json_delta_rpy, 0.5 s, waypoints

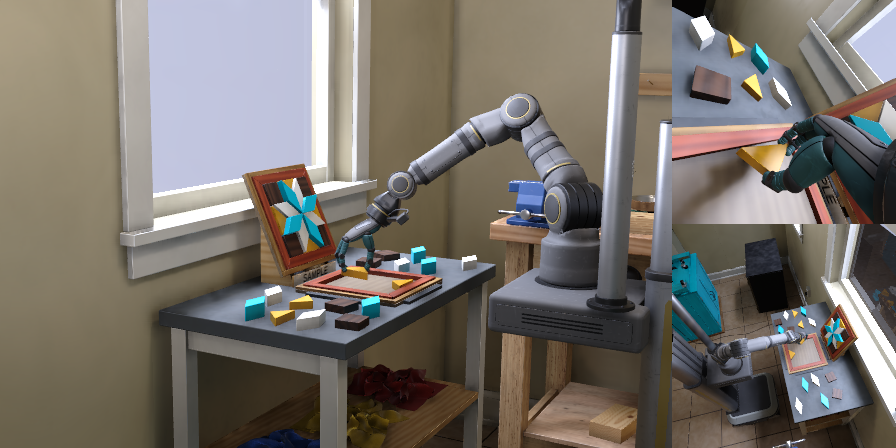R 545 58 63, 0 0 -100, 81 58 0, 37, tips 13 15 105, 19 68 106, 2 63 105. Base. Camera -437 1891 527, 49 -86 -17, -87 -49 1

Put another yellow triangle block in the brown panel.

{"arm": {"position": {"x": 6.2, "y": 16.0, "z": -16.7}, "rotation": {"roll": 0.0, "pitch": 0.0, "yaw": 4.8}, "grip": 0.44, "thumb": {"thumb_x": 0.2, "thumb_y": 1.9, "thumb_z": -0.3}, "index": {"index_x": -1.7, "index_y": -4.0, "index_z": -0.5}, "middle": {"middle_x": 0.8, "middle_y": 1.1, "middle_z": 0.0}}, "base": {"forward": -0.9, "left": 0.0, "turn_left": 0.0}}
